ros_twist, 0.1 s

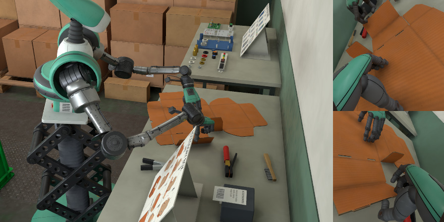R 553 -216 62, 10 3 -99, 63 77 9, 27, tips 18 19 106, 16 78 108, 6 44 74, -10 40 66, -21 39 59. L 559 65 14, 3 -3 -100, -10 99 -4, 96, tips 14 13 123, 21 -106 124, 3 -106 125, -13 -107 122, -28 -104 102. Base. Camera 158 -1586 993, 15 86 -49, 99 -16 2

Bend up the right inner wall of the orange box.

right_twist: {linear: {x: 0.004, y: -0.064, z: 0.046}, angular: {x: 0.11, y: -0.09, z: 0.01}}
right_gripper: {position: 0.028}
right_thumb: {thumb_x: 0.000, thumb_y: 0.000, thumb_z: 0.000}
right_index: {index_x: 0.000, index_y: 0.000, index_z: 0.000}
right_middle: {middle_x: 0.000, middle_y: 0.000, middle_z: 0.000}
right_ring: {ring_x: 0.000, ring_y: 0.000, ring_z: 0.000}
right_little: {little_x: 0.000, little_y: 0.000, little_z: 0.000}
left_twist: {linear: {x: 0.000, y: 0.000, z: 0.000}, angular: {x: 0.00, y: 0.00, z: 0.00}}
left_gripper: {position: 0.088}
left_thumb: {thumb_x: 0.014, thumb_y: 0.000, thumb_z: 0.005}
left_index: {index_x: 0.000, index_y: 0.000, index_z: 0.000}
left_middle: {middle_x: 0.000, middle_y: 0.000, middle_z: 0.000}
left_ring: {ring_x: 0.000, ring_y: 0.000, ring_z: 0.000}
left_little: {little_x: 0.000, little_y: 0.000, little_z: 0.000}
cmd_vel: {linear: {x: 0.000, y: 0.002}, angular: {z: 0.01}}
